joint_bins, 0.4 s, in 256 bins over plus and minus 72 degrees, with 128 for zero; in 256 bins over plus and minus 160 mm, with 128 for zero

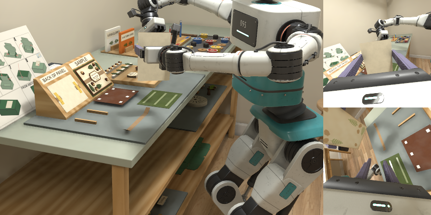R joints 111 61 -107 111 -52 59 21, 424 -126 158, 1 63 -78, 34 -73 -59, 46. L joints 94 53 -100 102 0 41 -97, 463 12 257, 0 -99 -11, -100 1 -4, 110. Torso joints 287. Base. Camera 824 1472 626, -24 -90 -36, -97 25 2

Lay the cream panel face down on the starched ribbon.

150 103 104 136 106 140 223 1 128 128 128 128 128 128 128 211 127 128 128 128
